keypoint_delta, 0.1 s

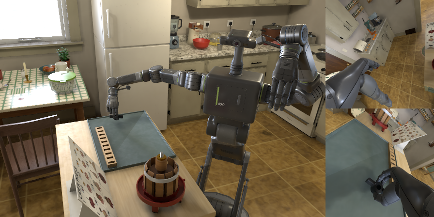R -289 935 1673, 0 100 0, 8 0 -100, 25, tips 16 26 124, 24 67 125, 6 65 125, -10 42 56, -22 41 51. L 388 408 873, 0 100 0, 40 0 92, 96, tips 15 12 123, 21 -106 124, 4 -106 125, -13 -107 122, -28 -104 102. Base. Camera 999, 1 46 89, 100 -3 0

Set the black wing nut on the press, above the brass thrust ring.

R525479448499500485502500516t501522493i498489497m500490496r499501499l500500500 L500500500 B500500500
